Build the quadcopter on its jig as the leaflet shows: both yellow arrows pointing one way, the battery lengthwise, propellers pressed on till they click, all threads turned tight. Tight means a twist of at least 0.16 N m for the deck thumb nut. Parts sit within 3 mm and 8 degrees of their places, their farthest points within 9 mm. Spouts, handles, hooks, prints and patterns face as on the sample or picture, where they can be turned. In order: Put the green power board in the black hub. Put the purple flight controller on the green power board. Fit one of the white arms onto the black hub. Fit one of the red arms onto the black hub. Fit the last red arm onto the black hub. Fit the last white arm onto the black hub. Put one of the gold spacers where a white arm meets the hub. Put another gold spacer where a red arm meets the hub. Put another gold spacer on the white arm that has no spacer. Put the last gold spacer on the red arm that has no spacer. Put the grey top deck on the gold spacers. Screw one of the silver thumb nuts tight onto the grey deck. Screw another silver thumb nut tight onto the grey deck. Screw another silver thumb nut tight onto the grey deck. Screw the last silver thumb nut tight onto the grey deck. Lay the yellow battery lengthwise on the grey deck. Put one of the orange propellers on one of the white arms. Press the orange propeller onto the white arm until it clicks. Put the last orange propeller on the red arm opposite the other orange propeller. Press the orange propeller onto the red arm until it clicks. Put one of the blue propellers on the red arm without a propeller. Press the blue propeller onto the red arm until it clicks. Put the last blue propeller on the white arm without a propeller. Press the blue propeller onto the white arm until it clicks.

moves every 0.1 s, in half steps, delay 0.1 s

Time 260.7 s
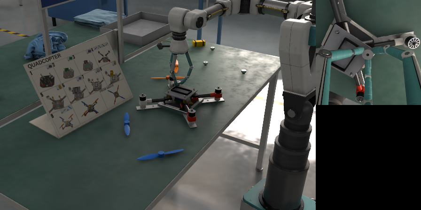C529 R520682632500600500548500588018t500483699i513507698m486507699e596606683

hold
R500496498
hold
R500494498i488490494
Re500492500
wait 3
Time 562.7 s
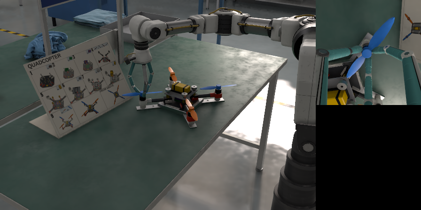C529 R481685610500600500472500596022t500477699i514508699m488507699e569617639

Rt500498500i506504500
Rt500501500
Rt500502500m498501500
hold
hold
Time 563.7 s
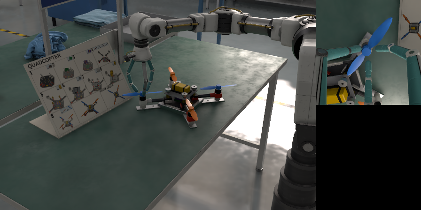C529 R481682611500600500472500596036t500475699i521512700m479512700e569615639

R496482520
R494494521
R494502517
R496508509
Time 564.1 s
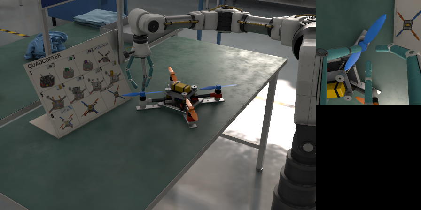C529 R480679614500600500472500596036t500475699i521512700m479512700e569614639

R499514504e498502498
R502516500
R502516498
R502522498
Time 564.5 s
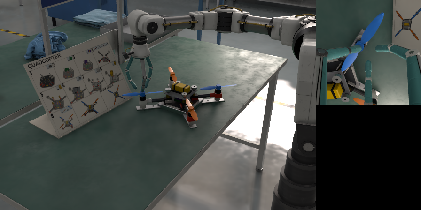C529 R480681615499600500472500596036t500476699i521512700m479512700e569614639

R502526500t500499501
R500528500
R500530500t500498502
Rt500497503
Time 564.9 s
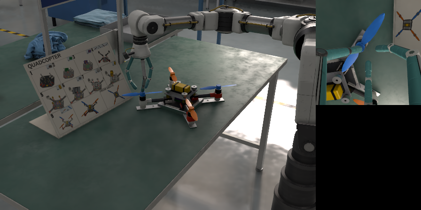C529 R480681615499600499472501596035t500477698i521512700m479512700e569614639

hold
Rt500496503
hold
R502528500504502499500t500495504
hold
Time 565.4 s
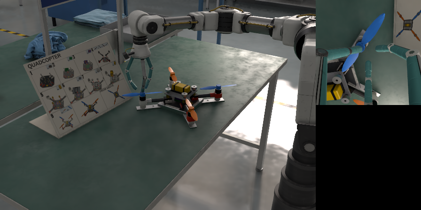C529 R480681615499600498472502596035t500478698i521512700m479512700e569615638

Rt500494504
R500526500
R500520500
R500512500t500493503
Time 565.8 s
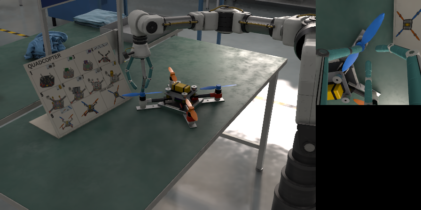C529 R480681615500600498472502596035t500477700i521512700m479512700e569615638

R502502498
R503490496t500494502
R503478496
R503468495
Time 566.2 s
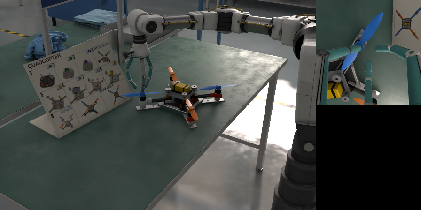C529 R480680615500600499473501596038t500473702i521512700m479512700e569614638

R503464496t500501499
R503472495t500504498
Rt500504498
hold
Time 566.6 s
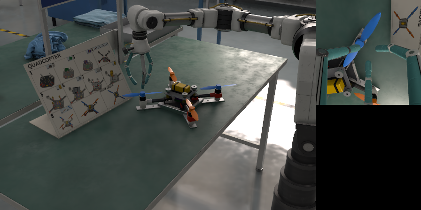C529 R480676615500600500473500596037t500474701i521512700m479512700e569612639

hold
hold
R500488498t500498500i502501500m498501500
R502476498t500492500i507504500m493504500
R509442496t500487500i512506500m489507500
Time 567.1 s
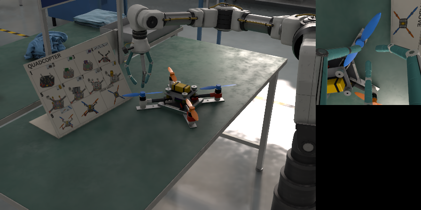C529 R480675615500600500473500596037t500474700i522513700m478512700e569612639

R520412492t500485500i514508500m486508500e510456510
R554382485
R591370476e550426543
R617380469e571426553
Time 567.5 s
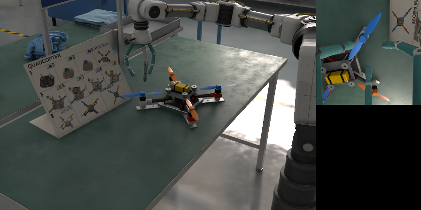C529 R482663614500600500473500596071t500458700i536521700m464521700e570606640

R623402468e579416551
R597438475e566436538
R561468482
R529488490
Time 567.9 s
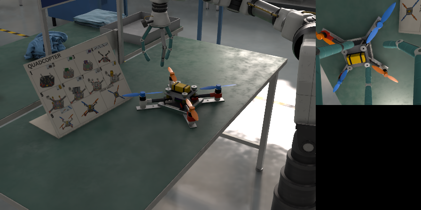C529 R501646610499600501473499596074t500457700i538522700m462522700e582593649

hold
hold
R503498496
hold
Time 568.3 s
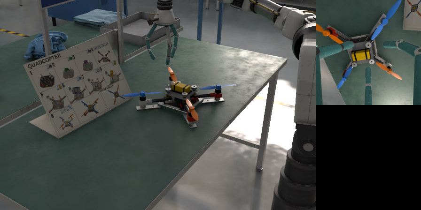C529 R504645609500600500473500596074t500457700i538522700m462522700e585591650

hold
hold
hold
hold
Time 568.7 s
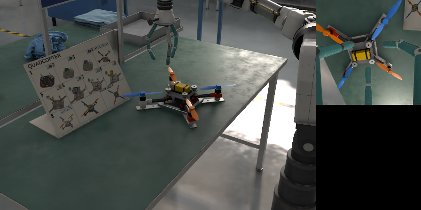C529 R504645609500600500473500596074t500457700i538522700m462522700e585591650

hold
hold
hold
hold
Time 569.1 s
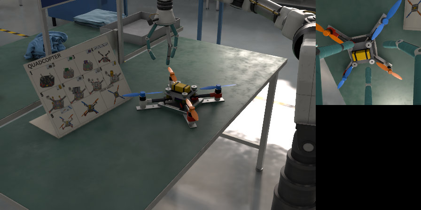C529 R504645609500600500473500596074t500457700i538522700m462522700e585591650

done
